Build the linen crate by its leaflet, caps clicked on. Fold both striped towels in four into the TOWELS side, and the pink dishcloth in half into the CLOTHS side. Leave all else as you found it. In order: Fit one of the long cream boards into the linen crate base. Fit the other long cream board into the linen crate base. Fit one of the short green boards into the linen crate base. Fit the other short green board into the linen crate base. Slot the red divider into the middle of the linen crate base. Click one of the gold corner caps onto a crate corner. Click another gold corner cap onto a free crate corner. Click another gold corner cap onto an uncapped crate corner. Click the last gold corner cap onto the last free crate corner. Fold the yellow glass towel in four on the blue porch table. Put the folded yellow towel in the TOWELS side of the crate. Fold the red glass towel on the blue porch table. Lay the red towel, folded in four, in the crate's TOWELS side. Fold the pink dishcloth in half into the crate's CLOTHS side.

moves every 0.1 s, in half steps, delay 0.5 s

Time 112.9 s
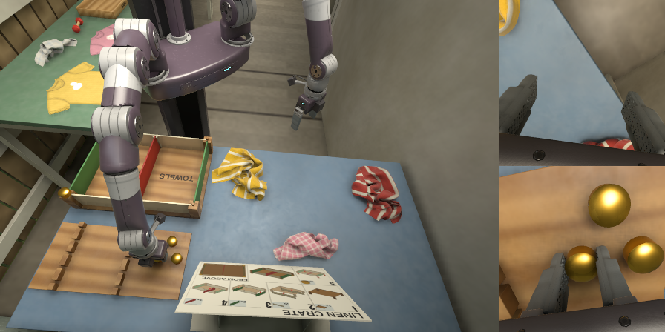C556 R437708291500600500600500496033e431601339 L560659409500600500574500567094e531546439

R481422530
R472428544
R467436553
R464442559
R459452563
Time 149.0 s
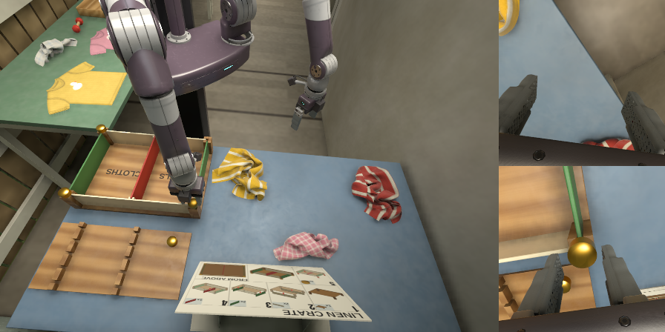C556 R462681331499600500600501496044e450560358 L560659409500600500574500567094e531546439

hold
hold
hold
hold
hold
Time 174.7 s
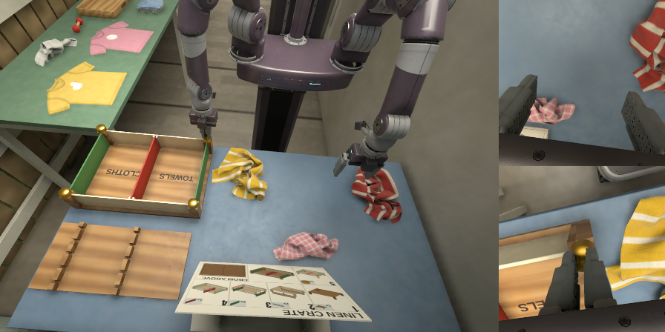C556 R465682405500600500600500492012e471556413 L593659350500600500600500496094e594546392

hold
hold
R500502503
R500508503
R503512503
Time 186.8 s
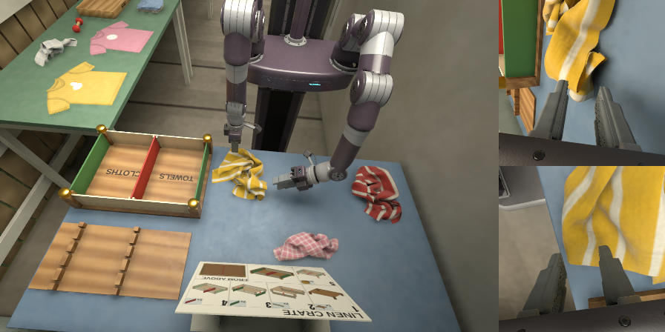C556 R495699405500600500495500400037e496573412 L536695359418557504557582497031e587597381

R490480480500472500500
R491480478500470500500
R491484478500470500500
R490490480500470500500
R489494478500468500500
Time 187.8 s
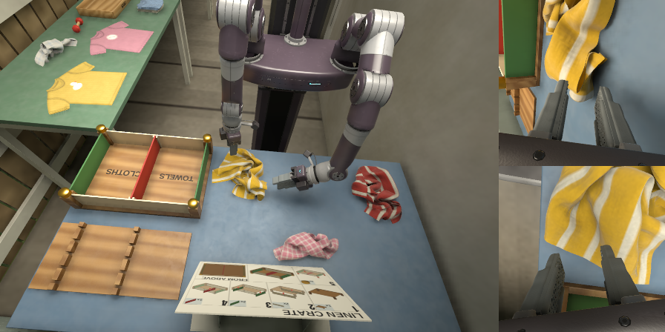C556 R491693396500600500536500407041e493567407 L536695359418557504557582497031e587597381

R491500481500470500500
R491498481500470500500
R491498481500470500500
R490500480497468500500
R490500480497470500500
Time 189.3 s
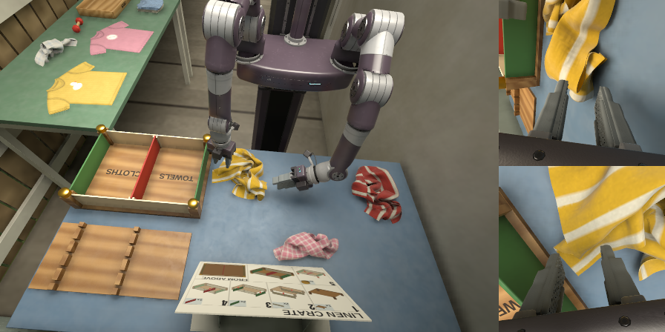C556 R483694378500600500595500470041e487569395 L536695359418557504557582497031e587597381

R492528485500472500500
R496536493498476501500
R499538498498486501500
R501534502
R501518502
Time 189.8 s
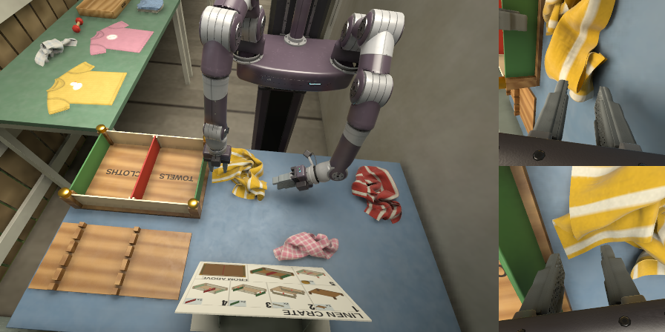C556 R480696371500600500600500499041e485573392 L536695359418557504557582497031e587597381

R501504502e475486410
Re476482412
Re476482412
hold
hold
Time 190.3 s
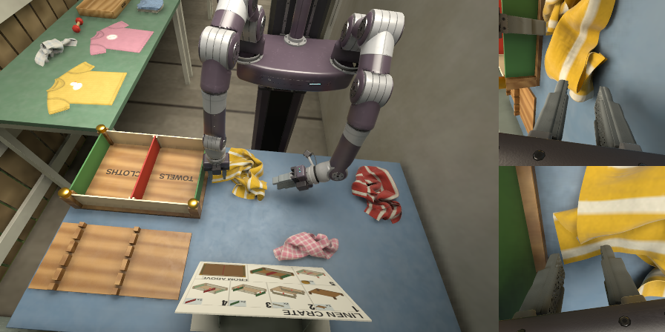C556 R479705370499600500599501511041e484582390 L536695359418557504557582497031e587597381

hold
R503502500
R503506500
R502508499
R503508497
R503508500
R501508502
R501508502
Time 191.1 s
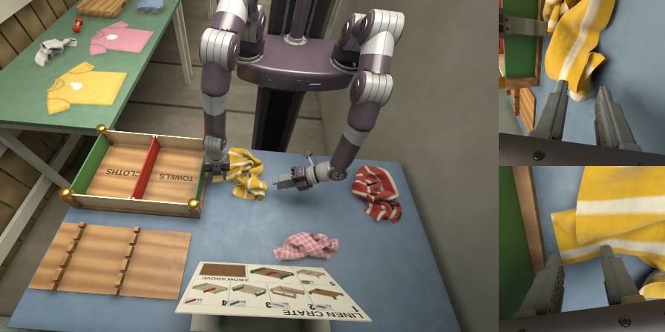C556 R479706370499600500599501511041e484583390 L536695359418557504557582497031e587597381

R501508502
R500510503
R500510503
R500508500
R501498502
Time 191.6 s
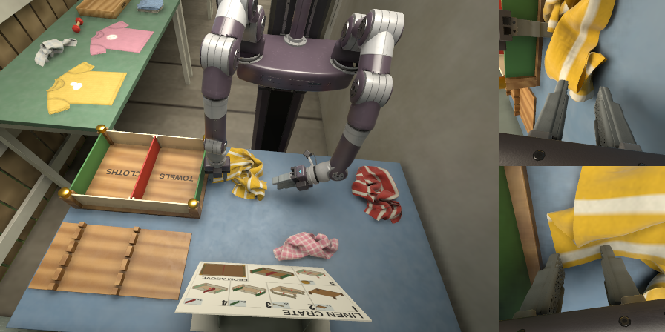C556 R480709369499600500599501511041e485585389 L536695359418557504557582497031e587597381

hold
hold
hold
hold
hold
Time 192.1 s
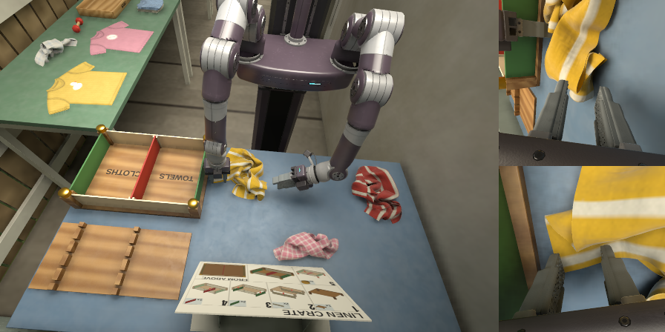C556 R480710369500600500599500511041e484587389 L536695359418557504557582497031e587597381

hold
R500500500
R500502500
hold
R500502503
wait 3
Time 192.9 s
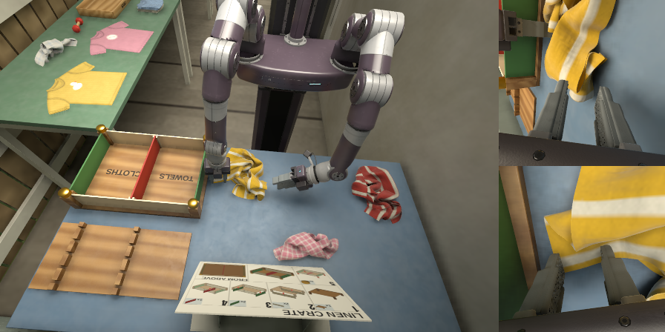C556 R480710369499600500599501511041e484587389 L536695359418557504557582497031e587597381

R500502503500500500490
R500504503500500500490
R498502501500500500490
R500502503500500500490
R501504502498500501490
R501502502498500501490
R500502503500498500493
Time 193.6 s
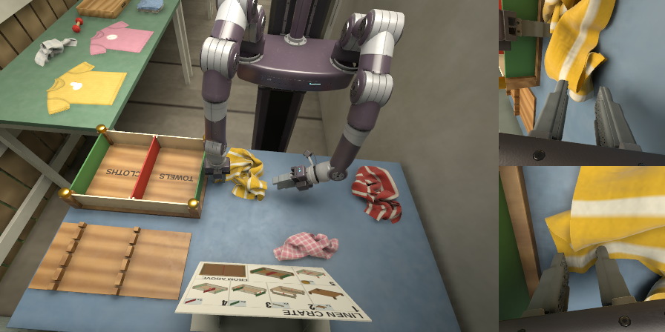C556 R480711369500600500599500511032e484587389 L536695359418557504557582497031e587597381

R500504503500500500494
hold
hold
R500502503
hold
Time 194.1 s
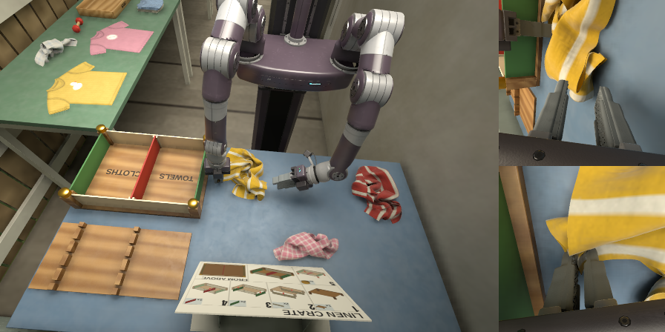C556 R480711369500600499599500511005e484587389 L536695359418557504557582497031e587597381

hold
hold
hold
R501504502
hold
hold
R500502503
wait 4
R501504502
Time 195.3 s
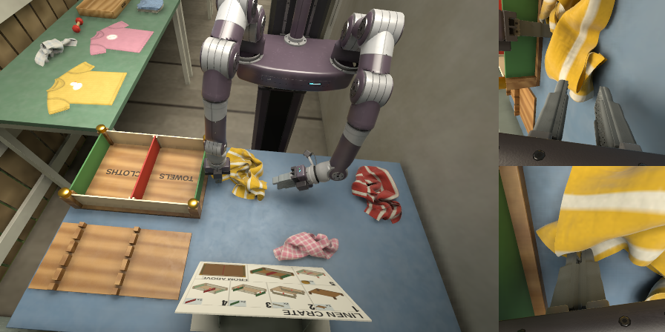C556 R480711369499600499599501511003e484587389 L536695359418557504557582497031e587597381

hold
hold
R500502503
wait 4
R501504502
hold
hold
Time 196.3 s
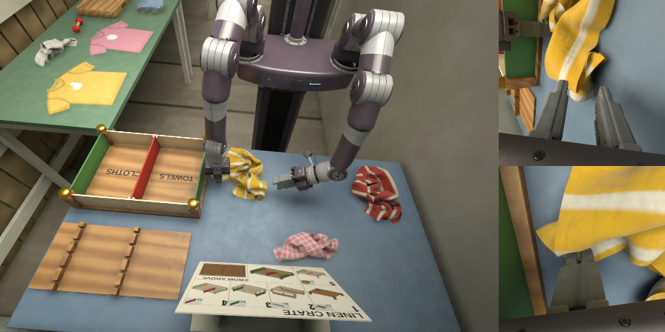C556 R480711369499600499599501511003e484587389 L536695359418557504557582497031e587597381

R500502503
hold
hold
hold
hold
R501504502
hold
hold
R500502503
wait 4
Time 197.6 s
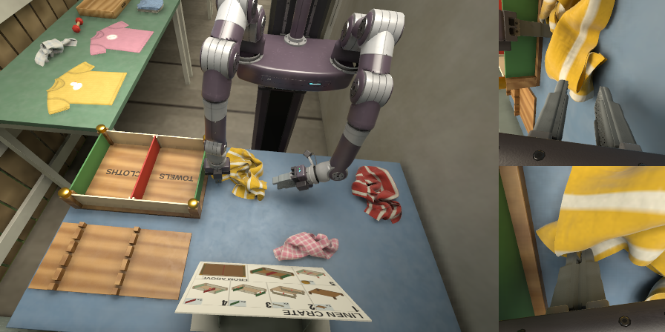C556 R480711369499600499599501511003e484587389 L536695359418557504557582497031e587597381

R501504502
hold
hold
R500502503
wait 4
R501504502
hold
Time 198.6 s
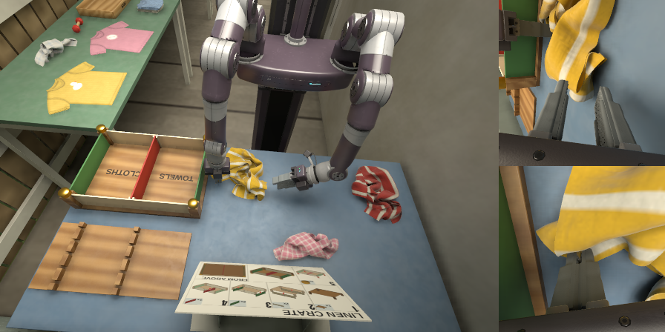C556 R480711369499600499599501511003e484587389 L536695359418557504557582497031e587597381

hold
R500502503
hold
hold
hold
R501504502
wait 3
R501494502
R501488502
R503480500
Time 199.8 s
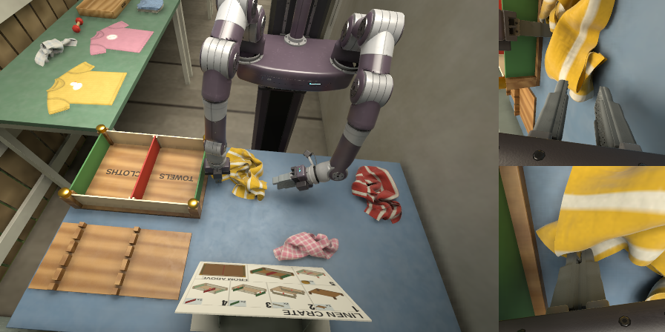C556 R480711369499600499599501511003e484587389 L536695359418557504557582497031e587597381

R506470500
R506468500
R504470499502500499500
R506470498
R508470493
R509470495
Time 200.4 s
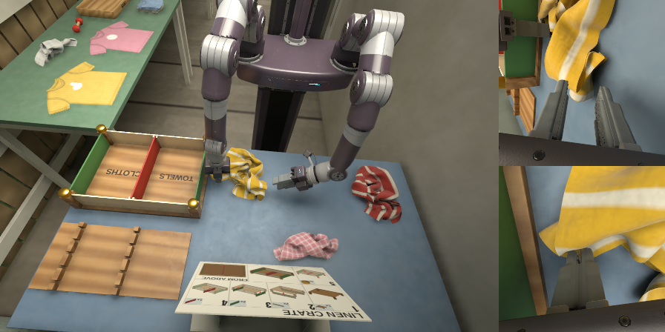C556 R480707369499600499599501511003e485583389 L536695359418557504557582497031e587597381

R509470495
R506476498
R503486497
R502492499
hold
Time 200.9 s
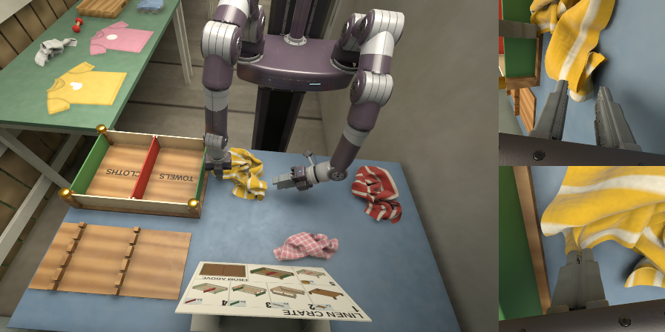C556 R482699367500600500599500511003e486576390 L536695359418557504557582497031e587597381

hold
hold
hold
hold
hold
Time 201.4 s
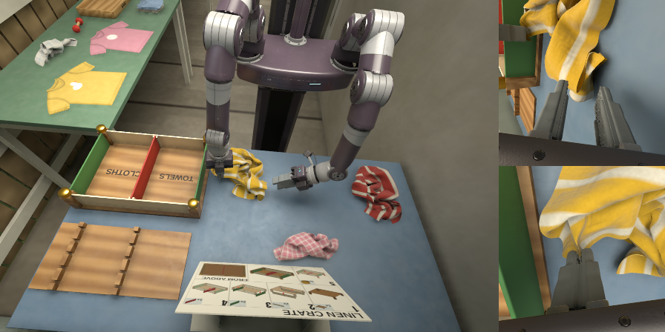C556 R483695366500600500599500511003e487573391 L536695359418557504557582497031e587597381

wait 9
R508486501499506498500 L505496503499500498519
R517470498496514495500 L510492502
R524458497495520494500 L514488504499498496500
R529450496495526494500 L517486504498498494500
R531446496493528492500 L517486504498498494500
R532446494493528492500 L518488505499498496500
R532446494493528492500 L518488503499498496500
R532444494492530491500 L518486503498498494500
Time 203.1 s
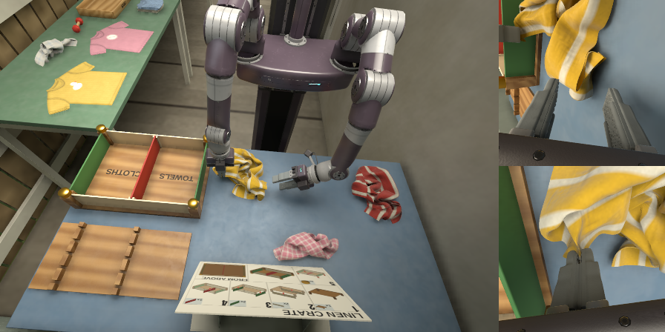C556 R486689366503600497600497501003e489568393 L538694359419559503559581497050e587595381

R530444495492530491500 L518486505498500494500
R529446496495528491500 L517488504498500494500
R527444495495528491500 L518488503498498494500
R526444493493528492500 L517486504498498494500
R525442492493528492500 L517486504499498496500
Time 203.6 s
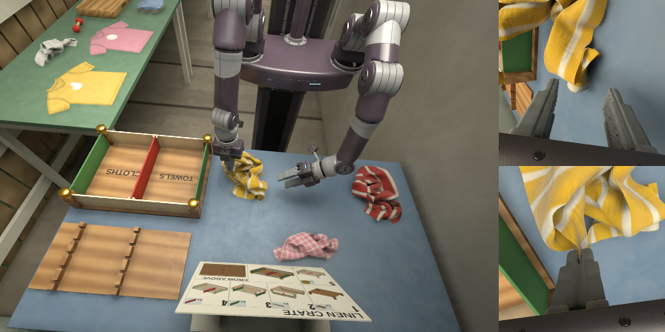C556 R494675364508599489596490474003e493555400 L543690360422563500563578497050e590589382

R522442494493528492500 L517486504499498496500
R520442493493530492500 L518488503498498494500
R517442493493530492500 L518488503498498494500
R517442493493528492500 L517486504498500494500
R519440491493528492500 L517486504498500494500
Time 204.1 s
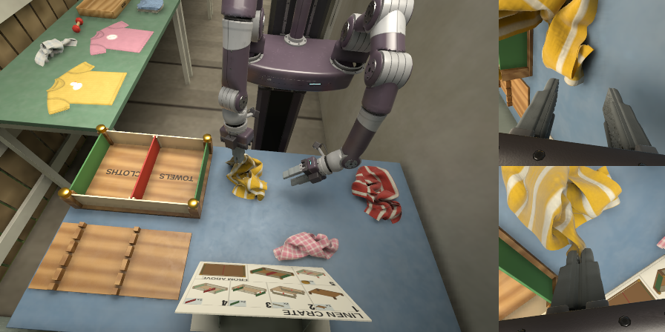C556 R501659362510597480584481450003e497543408 L547687360425567498567574496050e592583383

R517442493493528492500 L517488504499498496500
R517442493493528492500 L517488504499498496500
R517440493493528492500 L517486504498498494500
R517440493493528492500 L518486505498498494500
R516440494493530492500 L517486504498498494500
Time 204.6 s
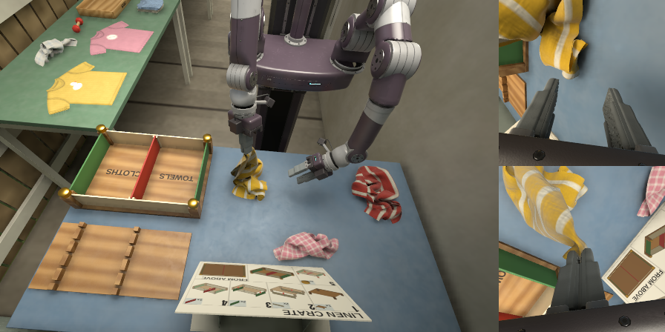C556 R507643360510595470565471430003e501532417 L552684361429571495571571495050e594577385

R516440494493530492500 L517488504498498494500
R516442494493530492500 L517488504498498494500
R517440493493530492500 L517486504499498496500
R516440494493530492500 L517486504499498496500
R516442494493530492500 L517488504499500493500
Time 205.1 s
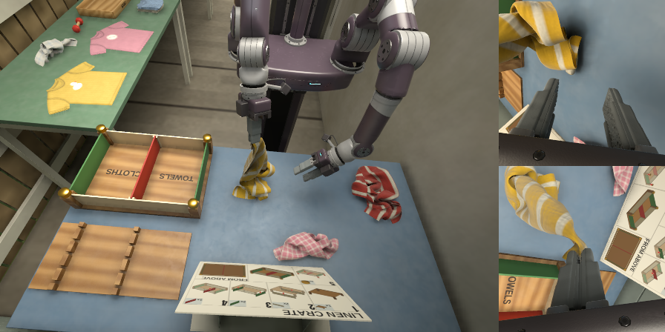C556 R511627358508592461541462417003e503522426 L557681361433574492574567496050e596572387

R516442494493530492500 L517486504498500494500
R515442492492528494500 L517486504499498496500
R512454495493522495500 L513490502499498496500
R509468498496516495500 L508494501
R503484500497508497500 L504496502499500498500
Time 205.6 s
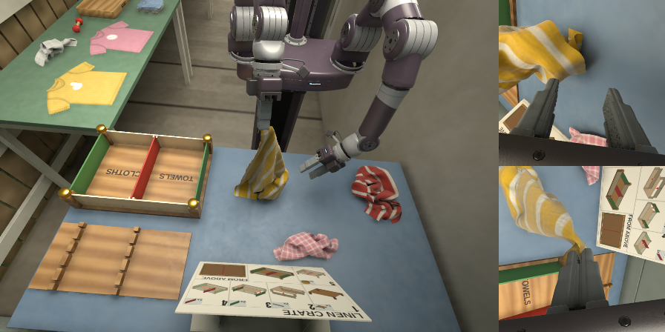C556 R516611355502589454514455412003e504518436 L562677362437577490578563496050e598567390

hold
R500498503
hold
hold
hold
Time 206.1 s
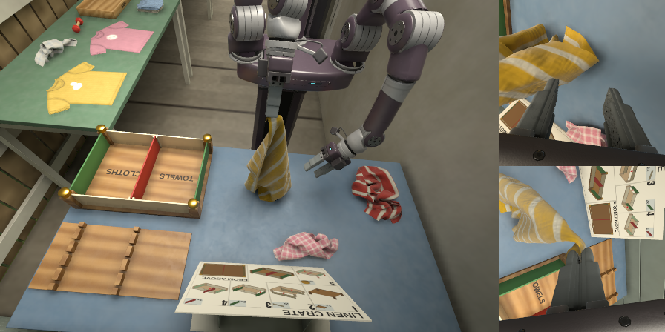C556 R519600354498587450496450413003e505516441 L565675362440579488580560496050e599564391

hold
hold
R500500503
hold
hold
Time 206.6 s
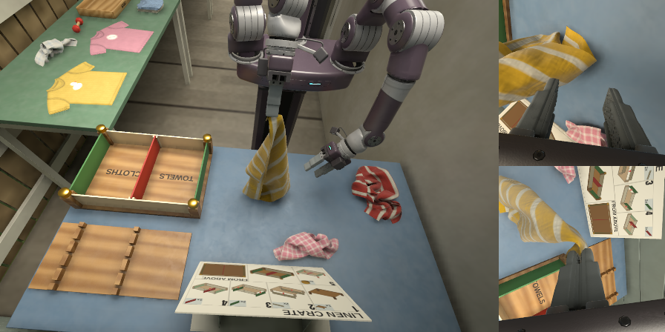C556 R519600354498587450496450413003e505516441 L565675362440579488580560496050e599564391

hold
hold
hold
hold
hold
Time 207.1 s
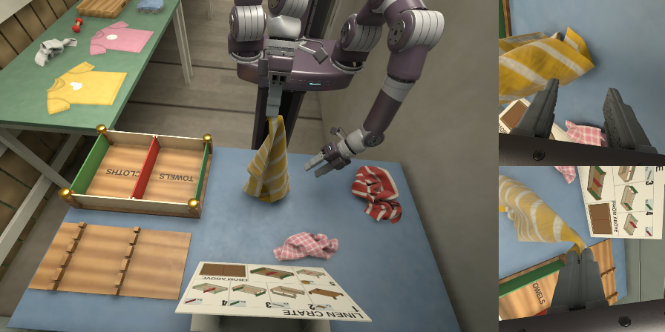C556 R519600354498587450496450413003e505516441 L565675362440579488580560496050e599564391

hold
hold
hold
hold
hold
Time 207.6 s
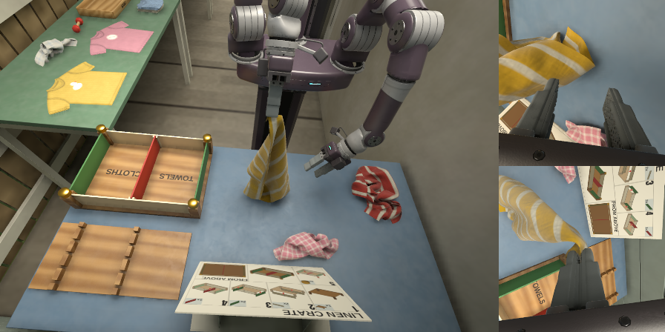C556 R519600354498587450496450413003e505516441 L565675362440579488580560496050e599564391

hold
hold
hold
hold
hold
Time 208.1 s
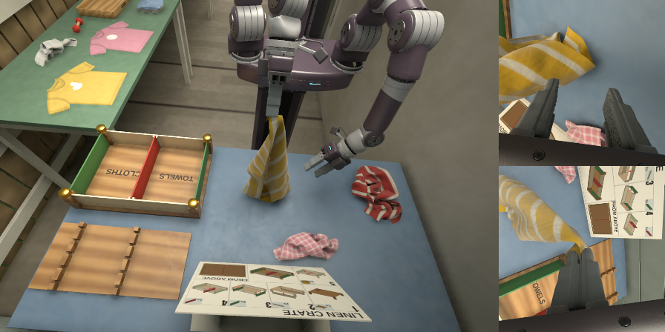C556 R519600354498587450496450413003e505516441 L565675362440579488580560496050e599564391

hold
hold
hold
hold
hold
hold
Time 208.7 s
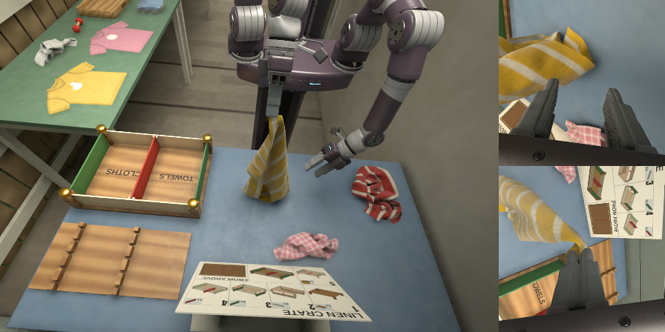C556 R519600354498587450496450413003e505516441 L565675362440579488580560496050e599564391

hold
L501500504500502497500
L508504506500504494500
L515510508502508490500
L522514510502514485500
L530518510501518480500
L542522508502520475500
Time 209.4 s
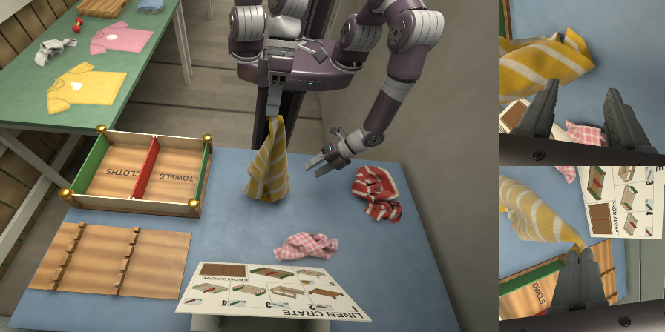C556 R519600354498587450496450413003e505516441 L565675362440579488580560496050e599564391

L552522502498522470500e498500494
L559522491494524466500e496500495
L568518477487528461500e495500491
L573512459483530459500e495500488
L573508441477530459500e496502490
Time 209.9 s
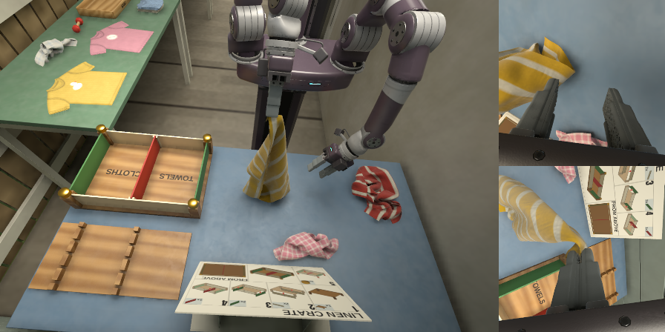C556 R519600354498587450496450413003e505516441 L573680364453588497587546485050e599564389

L572504424470530460500e497506487
L564500409464528465500e501512483
L549496398459528472500e500518482
L528490393455530479500e503518482
L504482393453534488500e504518480
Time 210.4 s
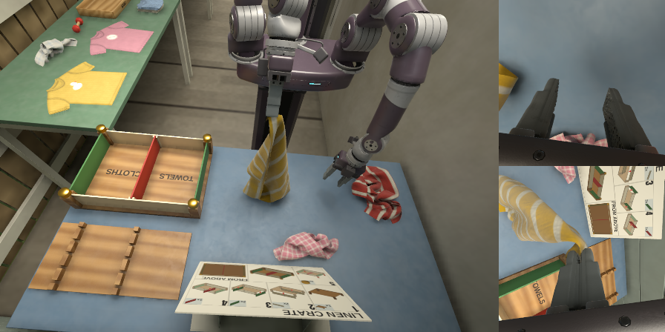C556 R519600354498587450496450413003e505517441 L592685356485599493590511458050e599564387

L475476399455538500500e507520478
L452474409457540509500
L431474430464544516500
L417474453470548524500
L407474476475548530500
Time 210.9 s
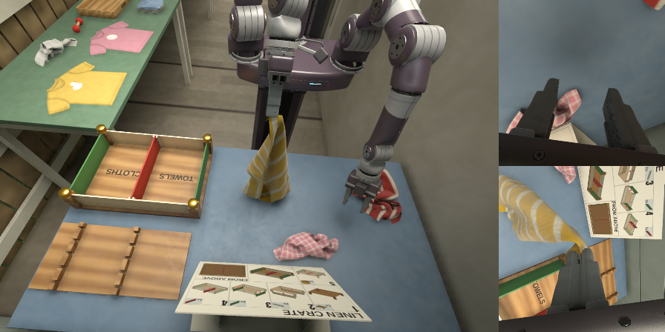C556 R519600354498587450496450413003e505516441 L603684327501590457572470438050e600569382

L400470498483548539500
Re500502497 L397462516488550547500e512534492
L405462538498550549500e514538495
L421466561510550547500e515536490
Re500500500 L440470574517548541500e515532492
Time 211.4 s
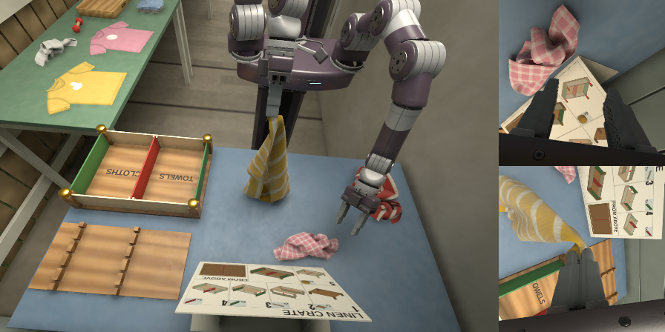C556 R519600354498587450496450413003e505516440 L584678310465571439550458424050e601575377

L458474579521546533500
L474482579522540526500
L485486571523534520500
L493488559520528514500
L500490543515520508500
